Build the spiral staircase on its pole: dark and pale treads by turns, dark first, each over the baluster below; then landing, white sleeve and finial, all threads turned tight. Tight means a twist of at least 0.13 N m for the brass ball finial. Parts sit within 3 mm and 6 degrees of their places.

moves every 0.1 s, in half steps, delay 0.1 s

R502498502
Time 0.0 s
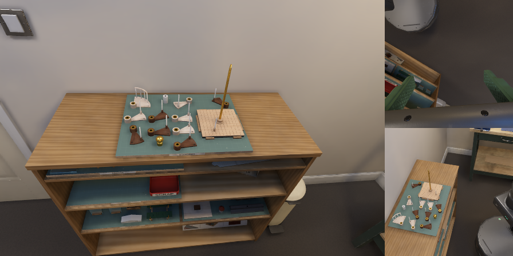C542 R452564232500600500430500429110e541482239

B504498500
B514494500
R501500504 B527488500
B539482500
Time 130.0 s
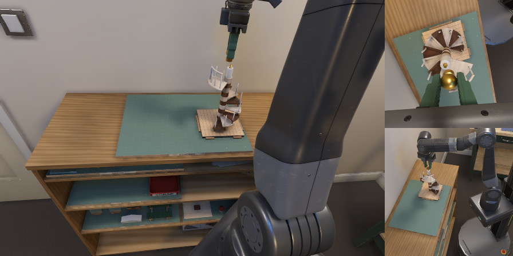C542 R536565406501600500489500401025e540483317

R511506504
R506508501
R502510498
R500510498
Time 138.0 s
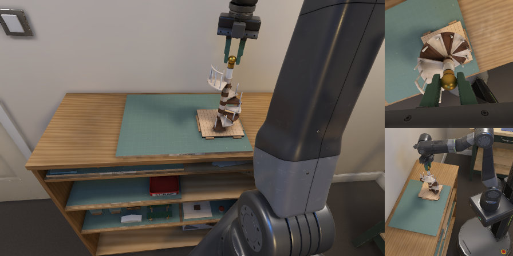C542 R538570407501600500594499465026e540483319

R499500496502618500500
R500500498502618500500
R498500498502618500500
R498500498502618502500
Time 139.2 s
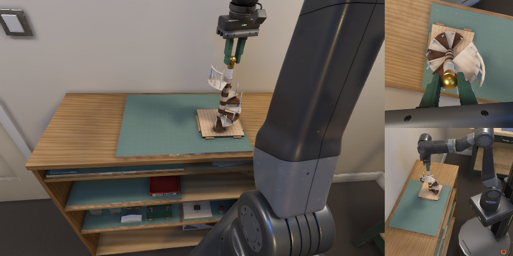C542 R538571407501600500404501473026e540483319

R500500498502618500500
R500500498502618500500
R500500498502618500500
R500500498502618500500
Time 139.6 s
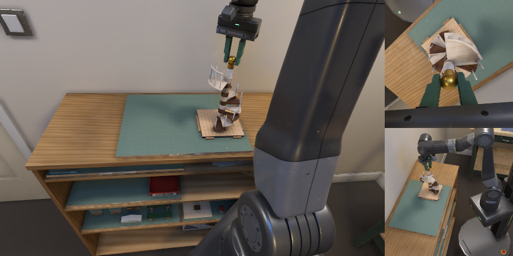C542 R538571407501600500417501556025e540483319

R500500498502618500500
R500500498502618500500
R500500498502618500500
R500500498502618500500
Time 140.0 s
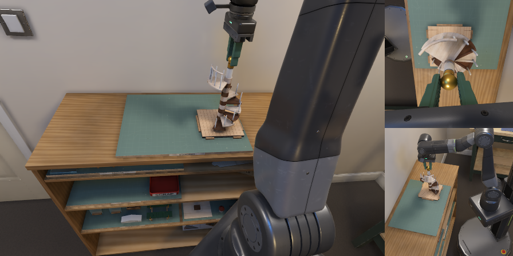C542 R538571407501600500501500600025e540483319

R500500498502618500500
R500500498502618500500
R500500498502610500500
R500498498502570500500
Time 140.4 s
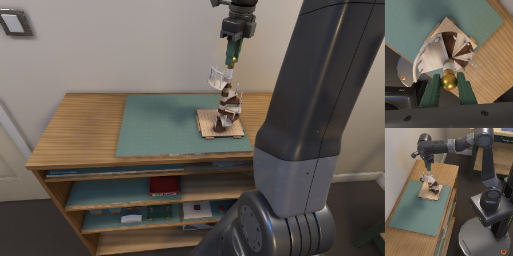C542 R538571407501600500577499564025e540484319

hold
hold
hold
R500498498500500500511
hold
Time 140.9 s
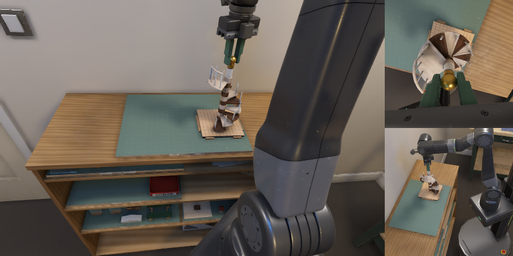C542 R538571407501600500588499547025e540484319

hold
hold
hold
hold
R499500496500474500500
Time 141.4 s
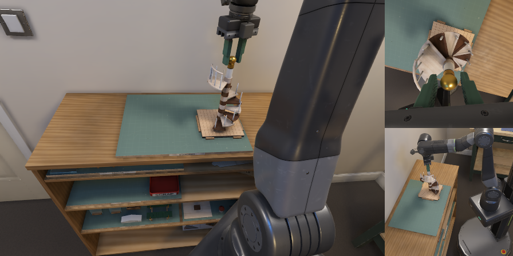C542 R538571407501600500588499547036e540484319

R499500496500428500500
R500498498500394500500
R500498498500384500500
R500498498498382500500
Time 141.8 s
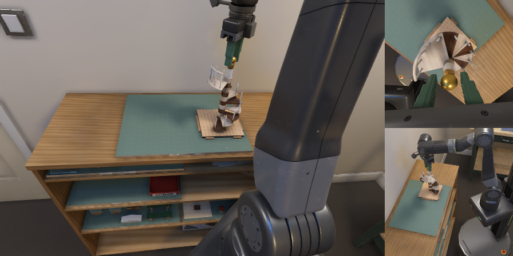C542 R538571407501600500540499592036e540483319

R500500498498382500500
R500500498498382500500
R500498498498382500500
R500498498498382500500
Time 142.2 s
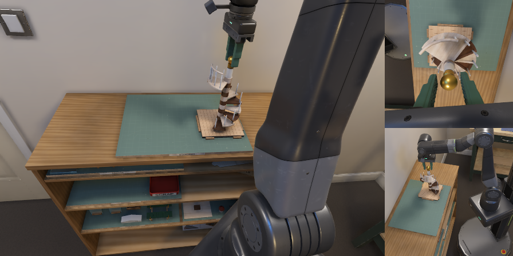C542 R538571407501600500455501589036e540483319

R500500498498382500500
R500500498498382500500
R500498498498382502500
R500498498500382502500
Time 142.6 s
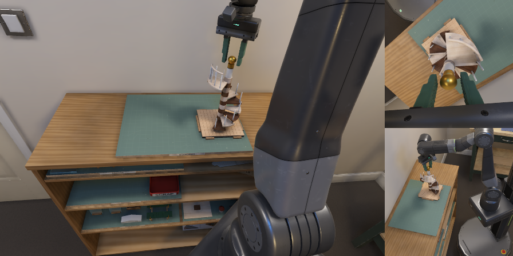C542 R538571407501600500406501534036e540484319

R500498498500382500500
R499498496500382500500
R500500498498382500500
R502500498498382500500
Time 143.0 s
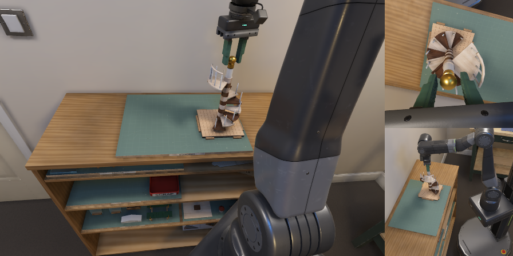C542 R538571407501600500420501440036e540483319

R500498498500382500500
R500498498500382500500
R500498498500382500500
R500500498498382500500
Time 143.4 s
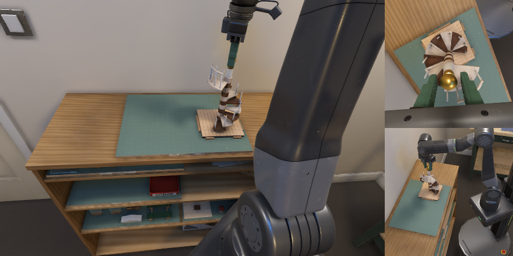C542 R538571407501600500484500401036e540483319

R500498498498382500500
R500498498500382500500
R500500498500382500500
R499500496500382500500
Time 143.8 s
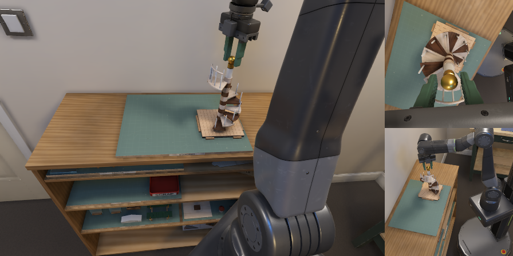C542 R538571407501600500565499424036e540483319

R500498498498382500500
R500498498498408500500
R500500498500454500500
hold
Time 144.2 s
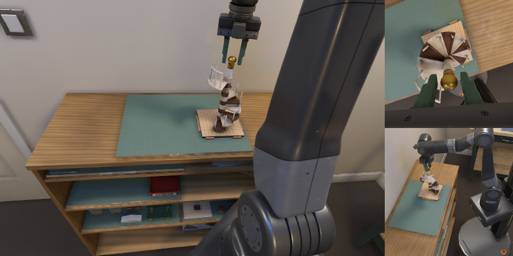C542 R538571407501600500599499487036e540484319

hold
R500498498
R500498498500500500486
hold
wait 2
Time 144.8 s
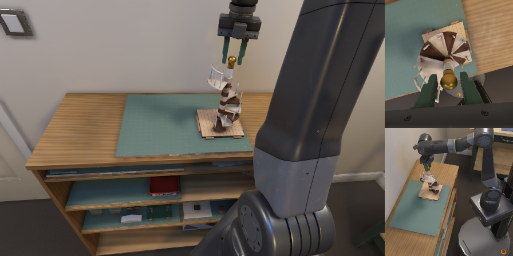C542 R538571407501600500599499489026e540483319

R500498498500526500500
R500498498502574500500
R500500498502606500500
R500500498502616500500
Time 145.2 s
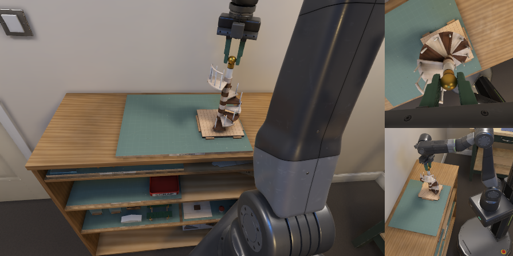C542 R538571407501600500594499465025e540483319

R500500498502618500500
R500500498502618500500
R500500498502618500500
R500500498502618500500
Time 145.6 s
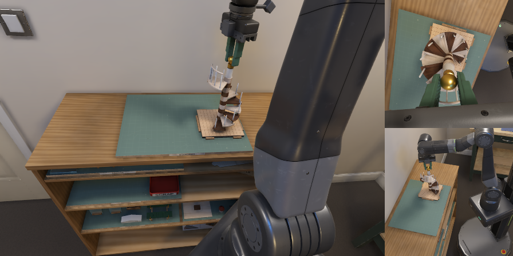C542 R538571407501600500524500403025e540483319

R500500498502618500500
R500500498502618500500
R500500498502618500500
R500500498502618500500
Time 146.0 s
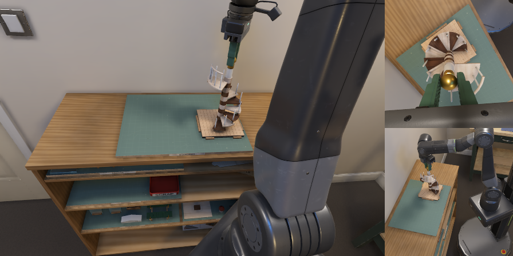C542 R538571407501600500441501419025e540483319

R500498498502618500500
R500498498502618500500
R500498498502618500500
R500500498502618500500
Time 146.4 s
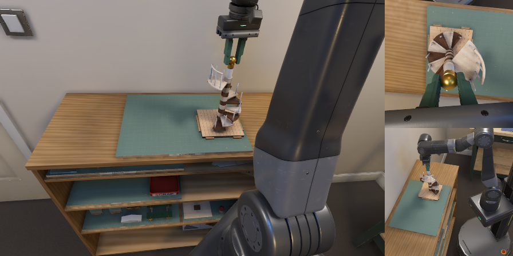C542 R538571407501600500402501483025e540484319

R500500498502618500500
R500500498502618500500
R500500498502620500500
R500500498502620500500
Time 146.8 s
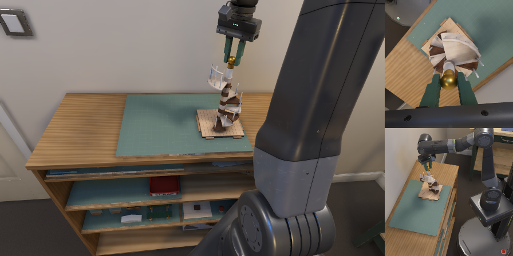C542 R538571407501600500423501564025e540483319

R500500498502618500500
R500500498502618500500
R500500498502618500500
R500500498502618500500
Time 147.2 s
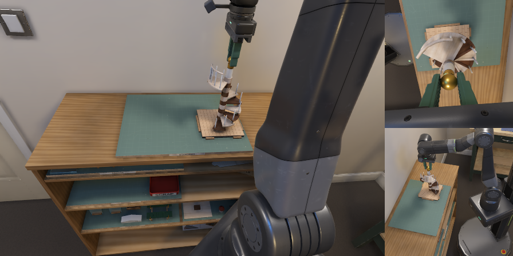C542 R538571407501600500512500599025e540484319

R500500498502618500500
R500500498502618500500
R500500498502592500500
R500498498502546500500
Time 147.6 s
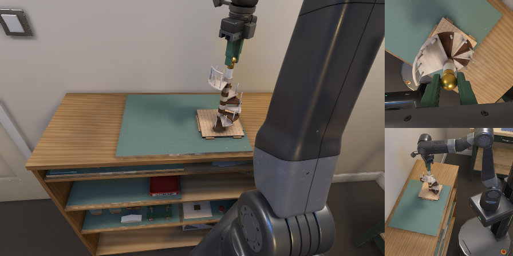C542 R538571407501600500577500564025e540484319

hold
hold
R500498498500500500511
hold
hold
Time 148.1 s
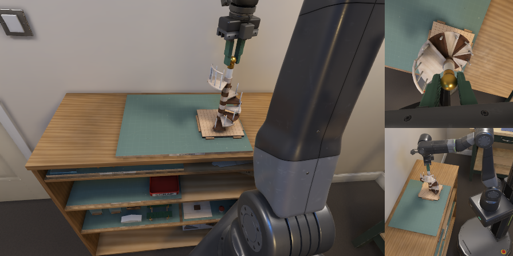C542 R538571407501600500589499546025e540484319

hold
R500500498500490500500
R500500498500450500500
R500500498500408500500
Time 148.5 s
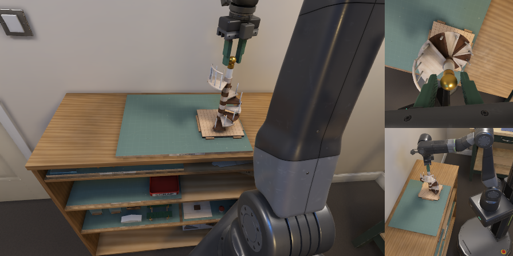C542 R538571407501600500585499553036e540484319

R500498498500388500500
R499498496498382500500
R499498496498382500500
R500500498500382500500
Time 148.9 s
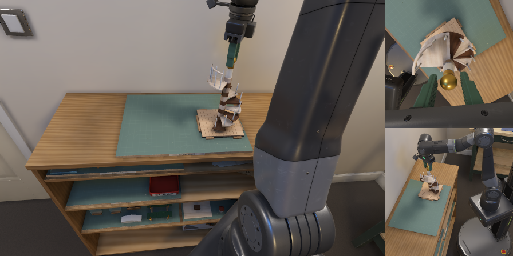C542 R538571407501600500530500595036e540484319

R500500498500382500500
R500498498498382500500
R500498498498382500500
R500498498498382500500
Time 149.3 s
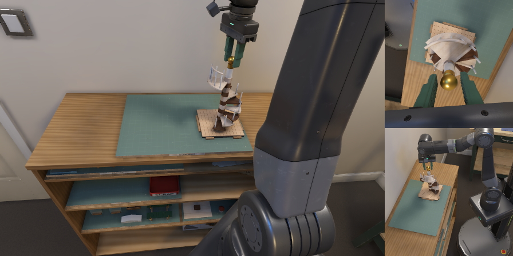C542 R538571407501600500446500584036e540483319

R500498498498382500500
R500500498498382500500
R500500498500382500500
R500498498500382500500
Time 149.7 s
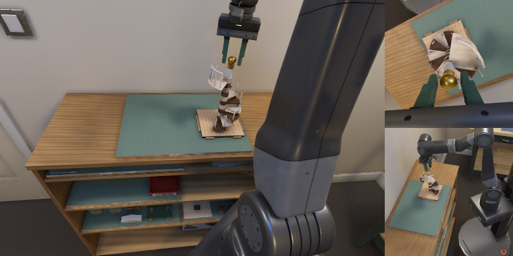C542 R538571407501600500401501512036e540484319

R500498498498382500500
R500500498498382500500
R500500498498382500500
R499498496500382500500
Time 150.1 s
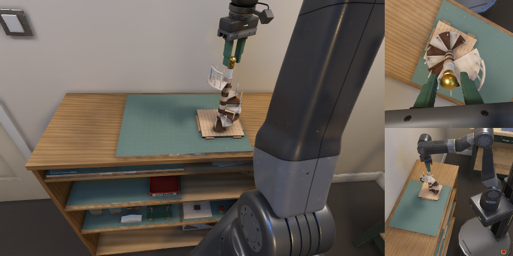C542 R538571407501600500427501432036e540484319

R500498498500382500500
R500498498498382500500
R500498498498382500500
R500500498500382500500
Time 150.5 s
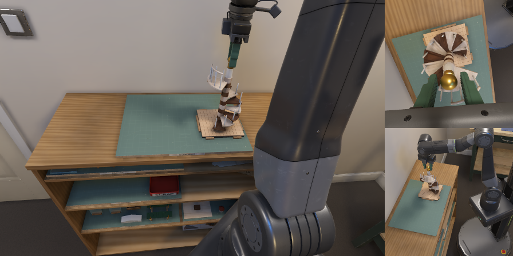C542 R538571407501600500517499401036e540484319

R500500498500382500500
R500498498498382500500
R500498498498382500500
R500498498498390500500
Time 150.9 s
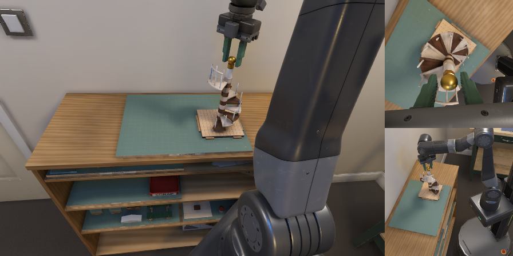C542 R538571407501600500586499449036e540484319

R499498496500430500500
hold
R500500498
R500500498500500500500
